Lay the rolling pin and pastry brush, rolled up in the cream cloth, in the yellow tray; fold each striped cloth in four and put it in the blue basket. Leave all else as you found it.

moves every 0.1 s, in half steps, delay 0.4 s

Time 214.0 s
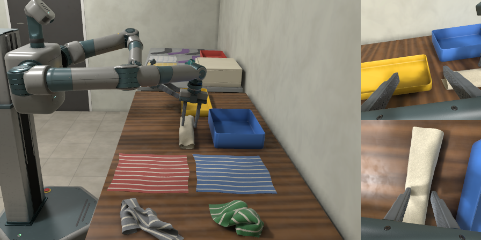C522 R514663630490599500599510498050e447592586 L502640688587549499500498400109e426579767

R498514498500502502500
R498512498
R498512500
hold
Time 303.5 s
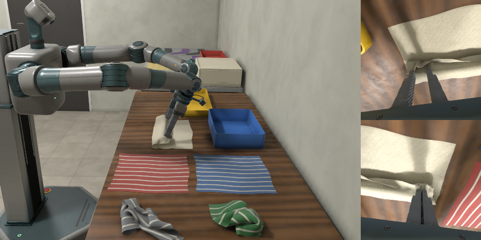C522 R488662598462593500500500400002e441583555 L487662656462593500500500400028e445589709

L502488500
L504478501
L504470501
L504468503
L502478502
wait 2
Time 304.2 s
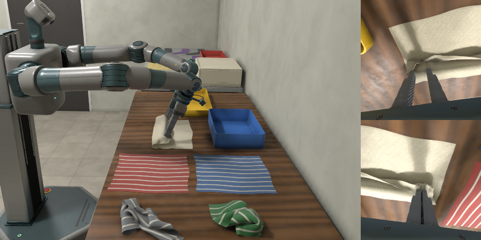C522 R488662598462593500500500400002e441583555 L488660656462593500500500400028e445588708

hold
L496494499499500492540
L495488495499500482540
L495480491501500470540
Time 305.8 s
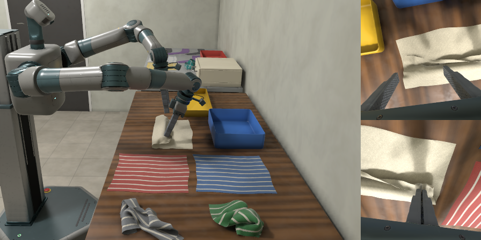C522 R488662598462593500500500400002e441583555 L487648650522597501501501400110e437561724

L492500466500500453500e498480451
L493498466500500453500e500486441
L493498466500500453500
L493502468500500453500
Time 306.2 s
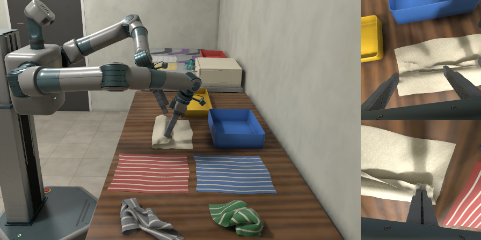C522 R488662598462593500500500400002e441583555 L486647644547588500500500400110e435555720

L495506469500500453500
L498514473500500453500
L502520476500500451500e518548418
L503526480502500452500
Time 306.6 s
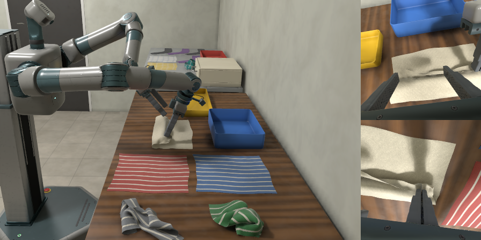C522 R488662598462593500500500400002e441583555 L485647639568573500500500400110e435553711

L503532482502500454500
L502536486500500462500
L502538490499500471500
L501526496499500482500
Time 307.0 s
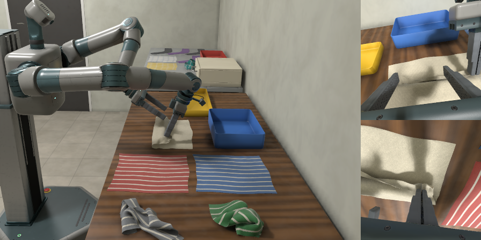C522 R488662598462593500500500400002e441583555 L485651634585552500500500400110e438560698

L498514498
L498502502
hold
hold
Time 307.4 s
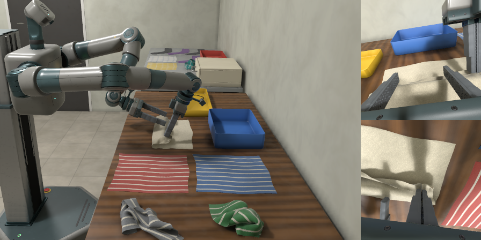C522 R488662598462593500500500400002e441583555 L486657632593535500500500400110e440571688

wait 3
L500498502
hold
hold
L502502502
L506506503e501506496
L506508503
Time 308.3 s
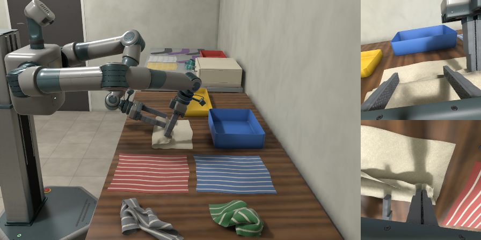C522 R488662598462593500500500400002e441583555 L486657632594534500500500400110e440572687

L504508503
hold
L498500502
hold
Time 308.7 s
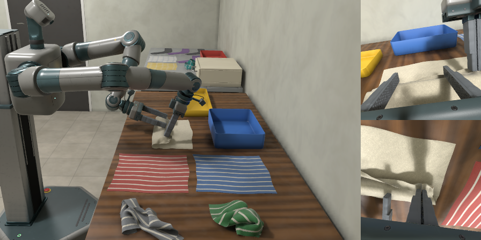C522 R488662598462593500500500400002e441583555 L487658632594534500500500400110e440573687

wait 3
L498502502
L498504502
L498506502
L498504502
L498504502
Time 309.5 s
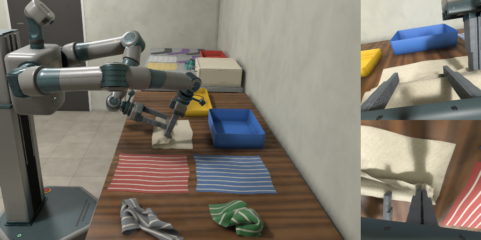C522 R488662598462593500500500400002e441583555 L487659632594534500500500400110e440573687

L498504502
L498506502
hold
L498508502500500502500
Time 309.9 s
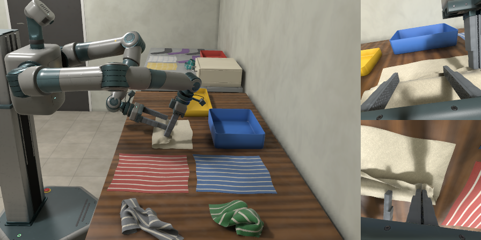C522 R488662598462593500500500400002e441583555 L487660632594534500500500400110e441574686

hold
hold
L496508501
hold
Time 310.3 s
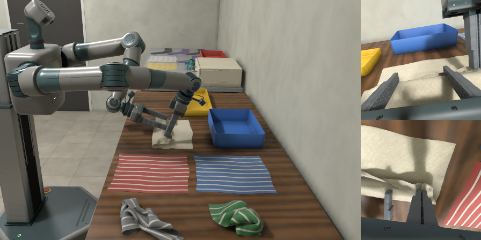C522 R488662598462593500500500400002e441583555 L487660632594533500500500400110e441575686

hold
R498498502500500500526 L496510501
hold
hold
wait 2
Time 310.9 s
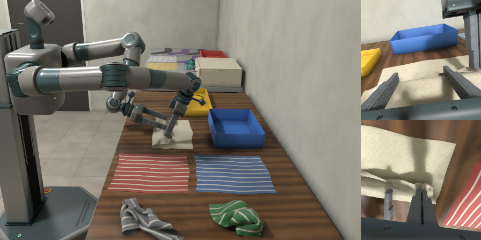C522 R488662598462593500500500400002e441583555 L488660632594533500500500400110e441575686

hold
R502496502
R506492501
R512486502
R514476502
R512474502
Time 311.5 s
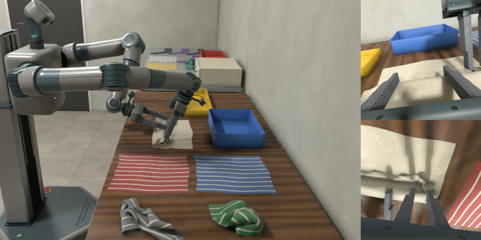C522 R488662598462593500500500400028e441583555 L488660632595533500500500400110e441575686

hold
hold
R500496502
hold
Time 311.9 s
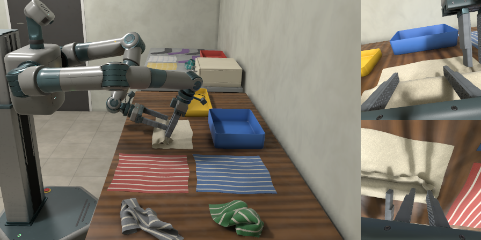C522 R490659598462593500500500400028e442582557 L488660632595533500500500400110e441575686

hold
R508486489499500494512
R516474474500500486500e489474480
R528458454500500478500
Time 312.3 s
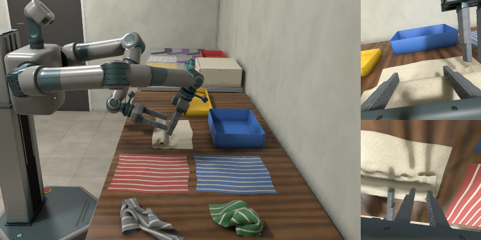C522 R490658598462593500500500400028e442582557 L488660632595533500500500400110e441575686

R532446441501500472500
R536438431501502468500
R535438427501500468500
R529444436501500472500
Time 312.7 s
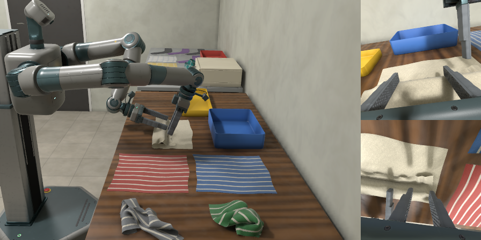C522 R493655594468595500501500400040e440578554 L488660632595533500500500400110e441575686

R523456447500500478500
R513472470498500486500
R507486485 L496512501
hold
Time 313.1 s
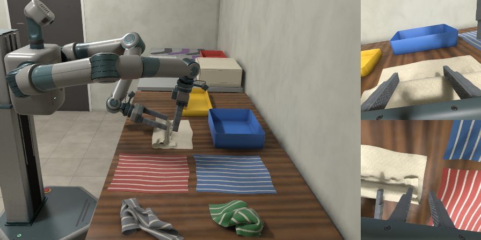C522 R498645582485599500500500400040e433571543 L488660632595533501500500400110e441575686

hold
hold
hold
L496512501
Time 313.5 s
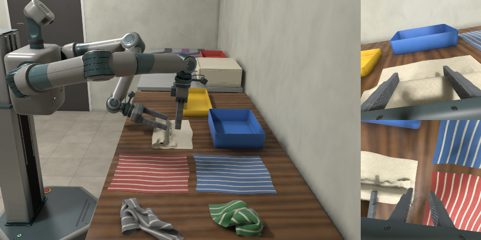C522 R500642578491600500500500400040e431569539 L488660632595533501501500400110e441575686

L500512502
L506512501
L510514502
L510512502
L510512502
R498498502 L510512502
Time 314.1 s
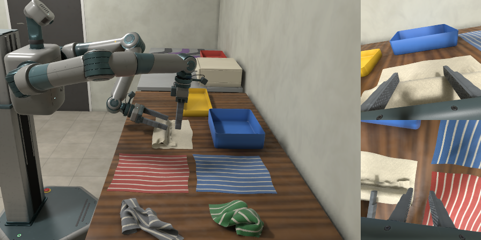C522 R500642578491600500500500400040e431569539 L488660632595532501500500400110e441575686

L510512502
L510510502
L510510502
L512510502
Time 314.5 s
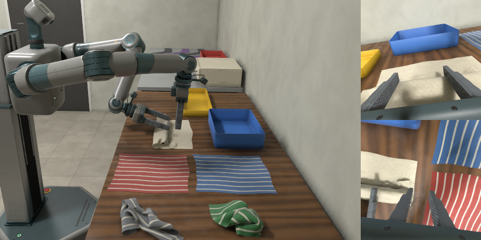C522 R500642578491600500500500400040e431569539 L491661632594533501501500400110e441576687

L512510502
L512510502
L512510502
L512510502
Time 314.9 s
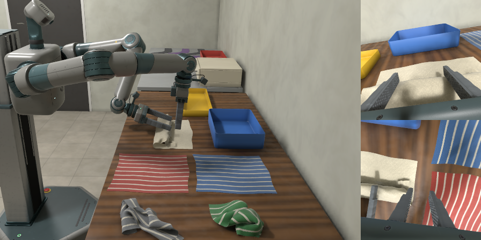C522 R500642578491600500500500400040e431569539 L493661632594533501501500400110e441576688

L511510504
L511510504
L510510504
L511510504
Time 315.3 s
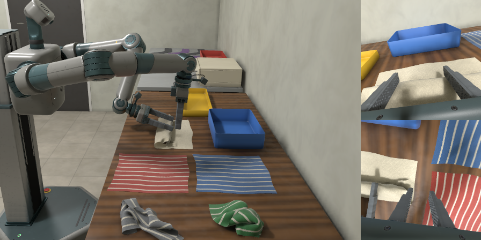C522 R500642578491600500500500400040e431569539 L496661632594533501500500400110e442577689

L512510502
L514510502
L512510502
L511510504
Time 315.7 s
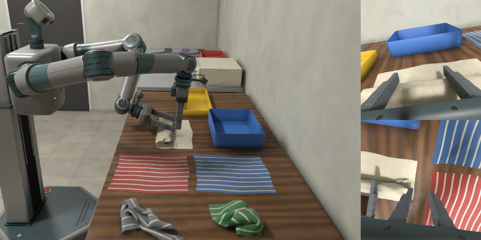C522 R500642578491600500500500400040e431569539 L498662632594534500500500400110e442577689

L510510504
L511510504
L512510502
L510510504
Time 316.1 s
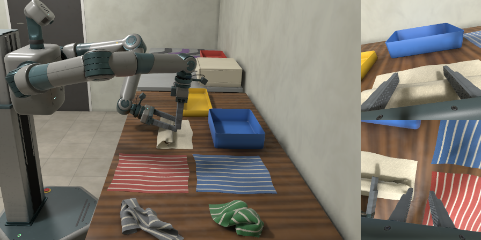C522 R500642578491600500500500400040e431569539 L500662632594534500500500400110e442578690

L506510503
hold
hold
hold
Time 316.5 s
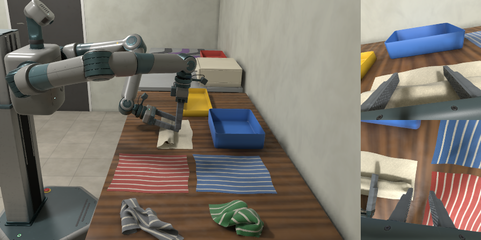C522 R500642578491600500500500400040e431569539 L503663632594534500500500400110e442578691

hold
L502510502
L506510503
L510512504
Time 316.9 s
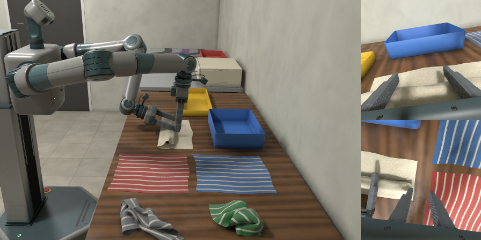C522 R500642578491600500500500400040e431569539 L503663632594534500500500400110e442579691

L512510502
L512510502
L512508502
L514510502
L514510502
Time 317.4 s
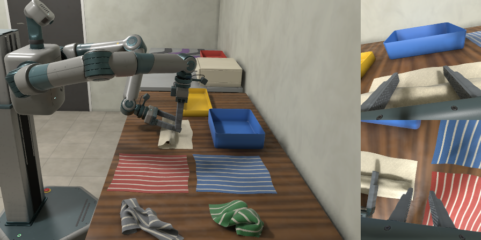C522 R500642578491600500500500400040e431569539 L505663632594534500500500400110e443579691

L513508504
L511508504
L511510504
L512510502
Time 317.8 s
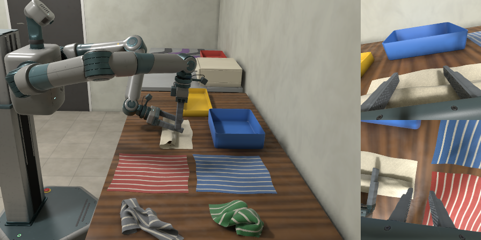C522 R500642578491600500500500400040e431569539 L508664632594534500500500400110e443580692

L512510502
L512510502
L512510502
L512510502
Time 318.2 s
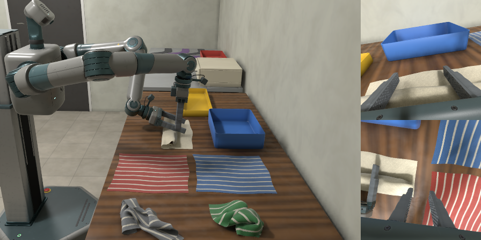C522 R500642578491600500500500400040e431569539 L510664632594534500500500400110e443581692

L512510502
L511510504
L511508504
L512510502
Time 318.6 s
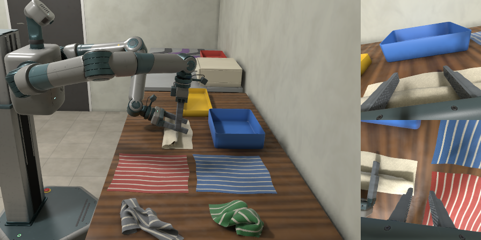C522 R500642578491600500500500400040e431569539 L513665632594535500500500400110e443582692

L512510502
L512510502
L512508502
L512508502
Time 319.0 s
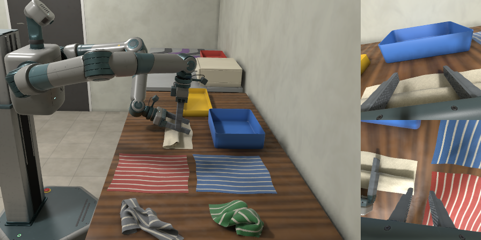C522 R500642578491600500500500400040e431569539 L515665632594535500500500400110e443583693

L514508502
L512508502
L508508503
hold
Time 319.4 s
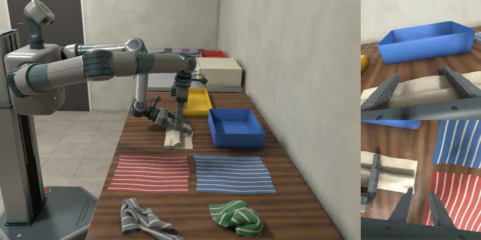C522 R500642578491600500500500400040e431569539 L518666632594535500501500400110e444584693

hold
hold
L496492501
L489484502
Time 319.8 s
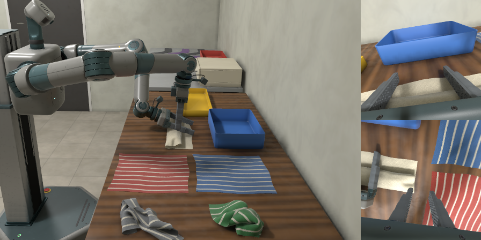C522 R500642578491600500500500400040e431569539 L520666632594535500500500400110e444584693

L477474502499502496500
L465468502
L455468501e496476499
L449470500
L447474499
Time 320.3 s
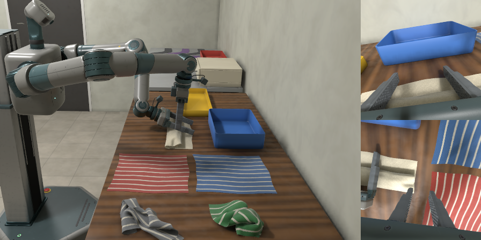C522 R501642578491600500500500400040e431569539 L519665632594535500500500400110e444583694

L447476499
L455486503
L463498502
hold
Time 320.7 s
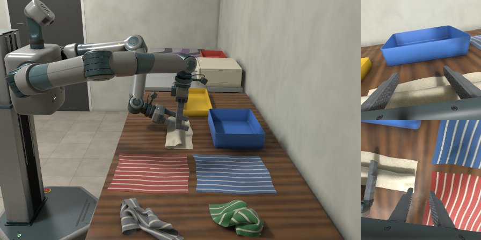C522 R500642578491600500500500400040e431569539 L511660632594534499499500400110e443578694

hold
L496500501
hold
hold
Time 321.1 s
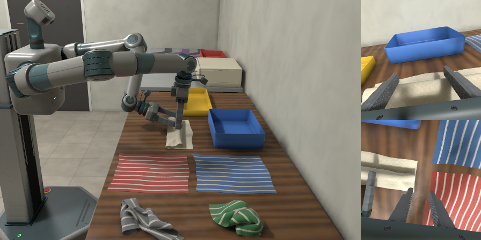C522 R500642578491600500500500400040e431569539 L505659632594534499499499400110e443577694

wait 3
L496498499
hold
hold
L498498502
hold
hold
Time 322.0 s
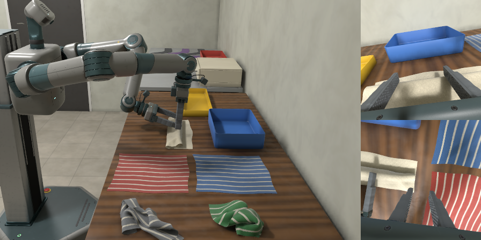C522 R501642578491600500500500400040e431569539 L504659632594533499500500400110e443578694

L500502502
L502506502e500506490
Le499504492
hold
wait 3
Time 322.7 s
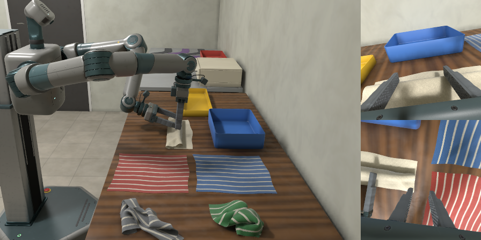C522 R500642578491600500500500400040e431569539 L505660632594533500500500400110e443578693

L498504502
L498506502
L498508502
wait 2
L498510502
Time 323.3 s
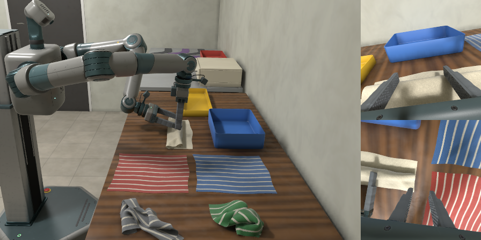C522 R500642578491600500500500400040e431569539 L505660632594533499500500400110e443578693

hold
hold
L500512502
L506512503
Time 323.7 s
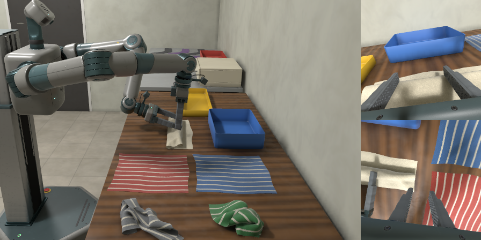C522 R500642578491600500500500400040e431569539 L505660632595532500500500400110e443578693

L510512502
L512512502
L512512502
L512512502
